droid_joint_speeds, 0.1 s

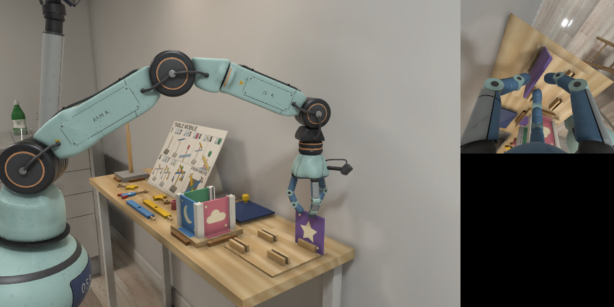R joints -2 43 60 -1 67 153, 619 22 117, -1 0 -100, -87 -49 1, 27, tips 0 -22 146, 19 11 147, -18 10 147. Torso joints 231. Base. Camera 335 -856 462, 9 97 -21, 100 -10 -2

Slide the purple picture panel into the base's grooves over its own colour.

[0.01, 0.04, 0.12, 0.03, -0.19, -0.07, 0.87, 0.000, 0.015, 0.000, -0.014, -0.012, 0.000, 0.015, -0.006, 0.000, 0.000, 0.000, 0.000, 0.00]
